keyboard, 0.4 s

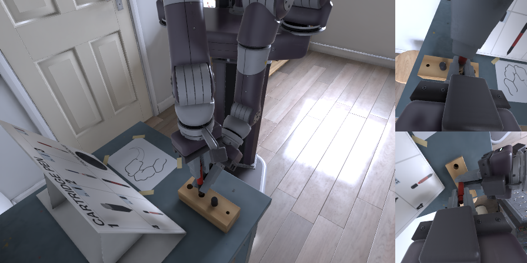R -19 434 348, 0 100 0, 81 0 59, 15. L -18 505 352, -55 51 -66, -76 1 65, 15. Base. Camera 584, -4 67 74, 100 5 0

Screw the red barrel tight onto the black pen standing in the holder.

R> q28 z15 L> x6
